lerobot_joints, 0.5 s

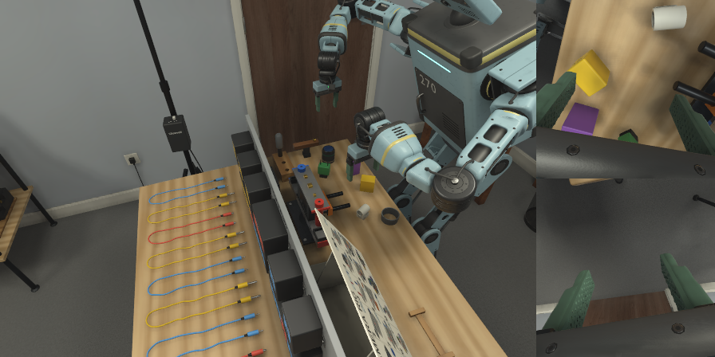R joints 136 69 -137 127 -98 66 -38, 363 -340 132, 0 0 -100, 100 7 0, 69. L joints 83 30 -74 115 68 -101 0, 402 101 132, 0 0 -100, 98 18 0, 97. Torso joints 452. Base. Camera 857 885 937, -12 -73 -68, -97 24 -9
{"right_j1.pos": 135.8, "right_j2.pos": 69.2, "right_j3.pos": -136.7, "right_j4.pos": 127.4, "right_j5.pos": -97.6, "right_j6.pos": 66.2, "right_j7.pos": -37.6, "right_grip.pos": 63, "left_j1.pos": 82.6, "left_j2.pos": 30.2, "left_j3.pos": -73.8, "left_j4.pos": 114.9, "left_j5.pos": 68.2, "left_j6.pos": -100.8, "left_j7.pos": -0.4, "left_grip.pos": 88, "t1.pos": 452.3, "forward.pos": 0.0, "left.pos": 0.0, "turn_left.pos": 0.0}

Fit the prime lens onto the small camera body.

{"right_j1.pos": 126.5, "right_j2.pos": 65.7, "right_j3.pos": -127.0, "right_j4.pos": 118.4, "right_j5.pos": -95.2, "right_j6.pos": 67.0, "right_j7.pos": -42.0, "right_grip.pos": 63, "left_j1.pos": 82.9, "left_j2.pos": 18.1, "left_j3.pos": -76.5, "left_j4.pos": 105.1, "left_j5.pos": 65.3, "left_j6.pos": -100.2, "left_j7.pos": 1.9, "left_grip.pos": 65, "t1.pos": 453.9, "forward.pos": 0.0, "left.pos": 0.2, "turn_left.pos": 0.0}
